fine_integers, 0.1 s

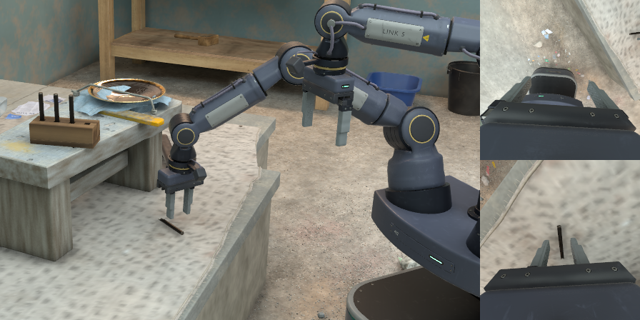R 585 -434 60, 2 -7 -100, 98 19 1, 40. L 443 -42 394, 0 0 -100, 0 -100 0, 110. Camera 1256 1070 878, -45 -81 -38, -88 47 4
58508,-43367,6050,19574,23811,-634,3986,44336,-4247,39355,-31407,-9,29,11000

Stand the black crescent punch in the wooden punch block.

58488,-43376,5893,19575,23809,-638,3986,44334,-4244,39347,-31417,-9,12,11000
